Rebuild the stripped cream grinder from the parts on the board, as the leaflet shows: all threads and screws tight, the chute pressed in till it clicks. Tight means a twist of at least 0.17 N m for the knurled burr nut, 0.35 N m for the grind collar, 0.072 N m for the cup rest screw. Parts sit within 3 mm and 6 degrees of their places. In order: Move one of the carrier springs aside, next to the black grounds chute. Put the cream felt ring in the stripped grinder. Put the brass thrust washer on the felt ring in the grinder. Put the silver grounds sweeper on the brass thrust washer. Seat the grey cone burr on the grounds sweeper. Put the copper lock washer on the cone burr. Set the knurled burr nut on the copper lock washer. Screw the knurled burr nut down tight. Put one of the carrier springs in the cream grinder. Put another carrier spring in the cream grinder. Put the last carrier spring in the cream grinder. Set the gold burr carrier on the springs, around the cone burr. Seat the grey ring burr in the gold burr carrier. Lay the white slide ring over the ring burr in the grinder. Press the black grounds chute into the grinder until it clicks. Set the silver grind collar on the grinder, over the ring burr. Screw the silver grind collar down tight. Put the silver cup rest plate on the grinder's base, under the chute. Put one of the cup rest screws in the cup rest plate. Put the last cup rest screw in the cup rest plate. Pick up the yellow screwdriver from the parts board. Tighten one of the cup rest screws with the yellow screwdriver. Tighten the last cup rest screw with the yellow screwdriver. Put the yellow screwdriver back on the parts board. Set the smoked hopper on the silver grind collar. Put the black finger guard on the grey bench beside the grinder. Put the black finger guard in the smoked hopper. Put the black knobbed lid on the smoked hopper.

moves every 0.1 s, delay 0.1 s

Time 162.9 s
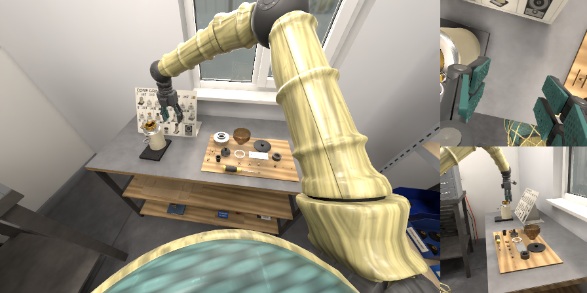C545 R441613413499600502598501482066e533507354

R555508491e545489496
R554508491499499500503e544490495
R554509490e544492494
R555508490e544493492
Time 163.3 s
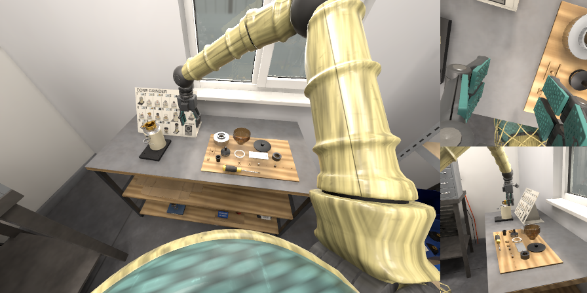C545 R465617409499600501599501483069e553502351

R555508491e543494491
R554507491e543496491
R553507491e543497490
R554508491500499499500e543499488
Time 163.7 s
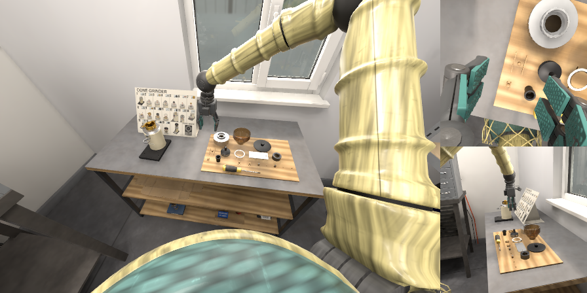C545 R489620404499600501599501483069e572499347

R555508491e543500487
R554508490e543501486
R554507490e542502484
R554508490e542504483
